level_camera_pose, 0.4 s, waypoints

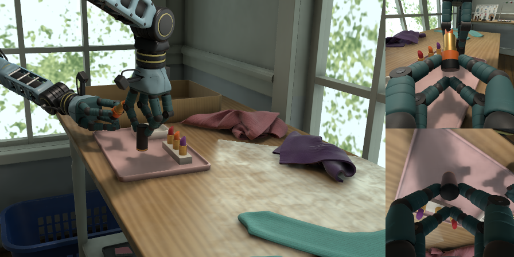R -91 279 918, -6 99 9, -77 -10 63, 17, tips 19 -17 130, 19 17 131, -19 5 127, -19 -5 127. L -180 289 1002, 79 7 -61, -62 0 -79, 18, tips 19 18 130, 19 -17 131, -19 -5 130, -19 5 130. Camera 1126, 0 29 96, 100 -2 0
R477570480494599509423490563017t500500500i500500500m500500500r500500500 L455572500579507439438500421018t500500500i500500500m500500500r500500500

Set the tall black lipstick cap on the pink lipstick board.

R477577479499600506422496563004t500503499i500494498m500497498r500503498 L455572500579507439438500421003t500487496i501521490m500518490r500482490
